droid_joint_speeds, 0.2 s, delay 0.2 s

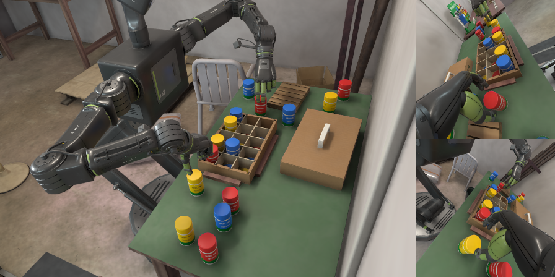R joints 88 81 -78 120 123 -74 -51, 335 -258 117, 0 0 -100, 4 100 0, 55, tips 15 11 125, 24 82 125, 6 82 125, -10 40 66, -21 39 59. L joints 112 68 -111 122 110 -50 -23, 385 182 94, 0 0 -100, -34 94 0, 58, tips 15 -11 124, 24 -84 125, 6 -84 125, -10 -41 65, -21 -39 59. Torso joints 309. Base. Camera 750 -857 821, -39 65 -65, 89 44 -10

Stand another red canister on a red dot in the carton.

[-0.01, 0.00, -0.01, 0.00, -0.01, 0.02, -0.01, 0.42, 0.000, 0.000, 0.000, 0.000, 0.000, 0.000, 0.000, 0.000, 0.000, 0.000, 0.000, 0.000, 0.000, 0.000, 0.000, 0.04, -0.03, -0.19, -0.01, -0.03, 0.15, -0.04, 0.39, 0.000, 0.000, 0.000, 0.000, 0.000, 0.000, 0.000, 0.000, 0.000, 0.000, 0.000, 0.000, 0.000, 0.000, 0.000, 0.008, 0.000, 0.000, 0.00]
